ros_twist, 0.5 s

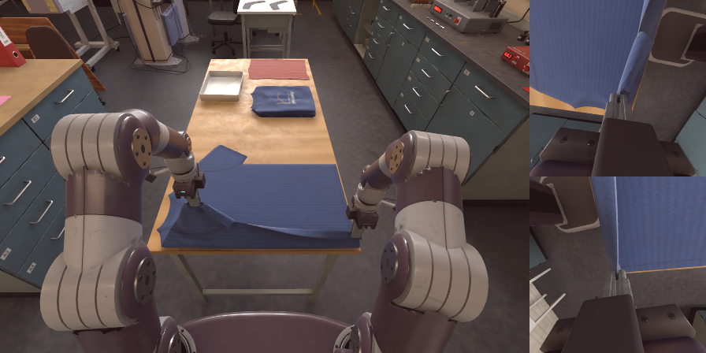R 412 -292 870, -17 0 -99, 99 0 -17, 5. L 465 214 969, 1 0 -100, -100 1 -1, 5. Base. Head 0 48. Camera 22 0 1574, 67 0 -74, 0 -100 0

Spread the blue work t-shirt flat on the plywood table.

right_twist: {linear: {x: 0.038, y: 0.000, z: -0.027}, angular: {x: 0.00, y: 0.07, z: 0.00}}
right_gripper: {position: 0.007}
left_twist: {linear: {x: 0.126, y: -0.002, z: -0.085}, angular: {x: 0.00, y: 0.00, z: 0.00}}
left_gripper: {position: 0.007}
cmd_vel: {linear: {x: 0.000, y: 0.000}, angular: {z: 0.000}}
head: {pan: 0.00, tilt: 0.00}
